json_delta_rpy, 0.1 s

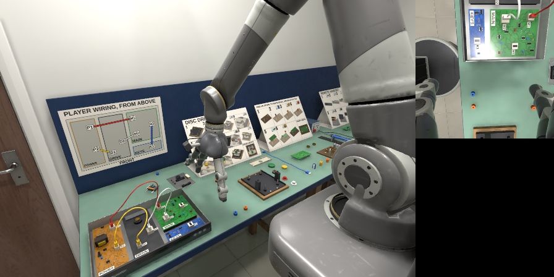R 467 120 989, 4 13 -99, 100 -3 4, 152, tips 0 -91 177, 30 122 160, 0 88 179, -30 125 157. Base. Camera -64 403 1380, 82 -44 -37, -49 -87 -5

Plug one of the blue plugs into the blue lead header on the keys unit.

{"arm": {"position": {"x": 3.0, "y": -22.7, "z": 0.8}, "rotation": {"roll": -1.0, "pitch": -0.8, "yaw": -0.5}, "grip": 0.98, "thumb": {"thumb_x": 0.0, "thumb_y": 8.8, "thumb_z": 0.0}, "middle": {"middle_x": 0.0, "middle_y": -5.9, "middle_z": 0.1}}}
